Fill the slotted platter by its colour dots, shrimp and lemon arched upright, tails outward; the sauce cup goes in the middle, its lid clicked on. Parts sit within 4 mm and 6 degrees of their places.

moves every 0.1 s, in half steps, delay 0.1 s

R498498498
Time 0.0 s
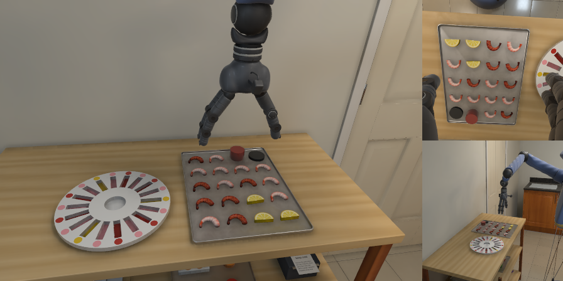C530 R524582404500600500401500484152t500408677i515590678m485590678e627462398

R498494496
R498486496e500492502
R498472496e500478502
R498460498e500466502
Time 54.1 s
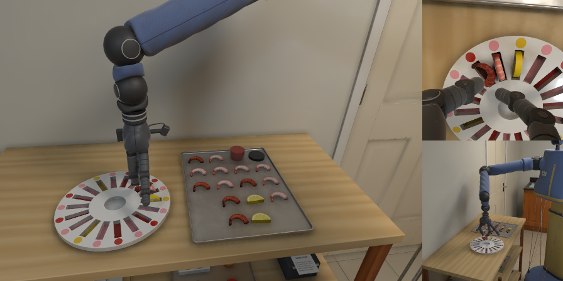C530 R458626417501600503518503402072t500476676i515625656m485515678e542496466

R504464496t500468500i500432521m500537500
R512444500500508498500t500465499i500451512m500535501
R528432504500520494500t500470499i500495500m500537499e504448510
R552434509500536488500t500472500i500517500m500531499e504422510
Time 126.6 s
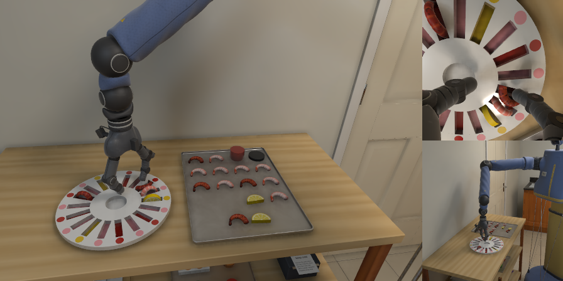C530 R447631417499600503547498588097t500465675i515626655m485542678e527480453

R488498484502500502500
R496498492
hold
hold
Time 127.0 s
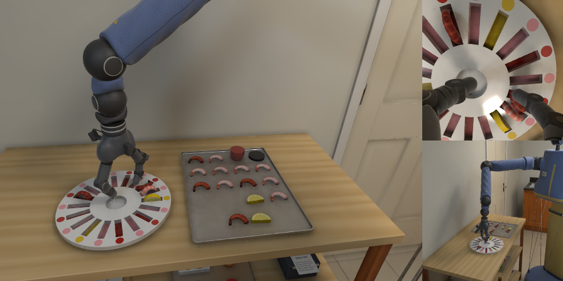C530 R444631413497600505547497588097t500465675i515626655m485542678e525481450

hold
hold
R502500498
hold
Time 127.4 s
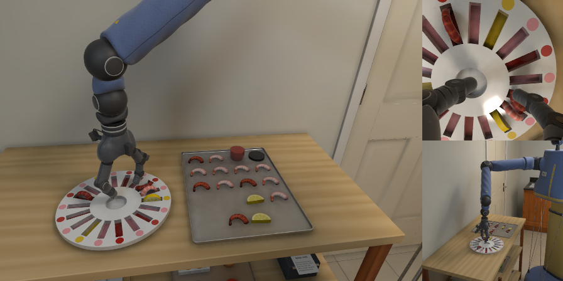C530 R444631413497600504547498588097t500465675i515626655m485542678e525481450

R502502500
R502502498
R502502498
R502500496
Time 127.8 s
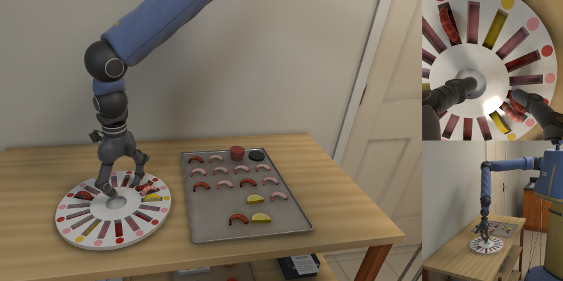C530 R445632413497600504547498588097t500465675i515626655m485542678e525482450

R502502496
hold
R500502498
hold
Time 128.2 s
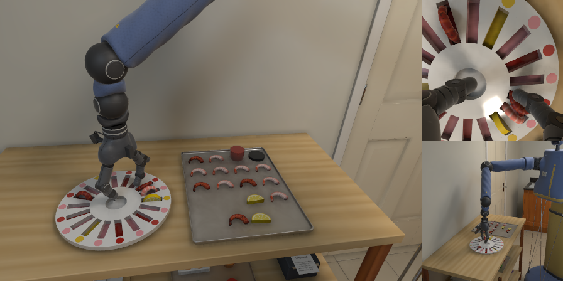C530 R445633413497600505547497588097t500465675i515626655m485543678e525482450

R502500496
R502500496
hold
hold
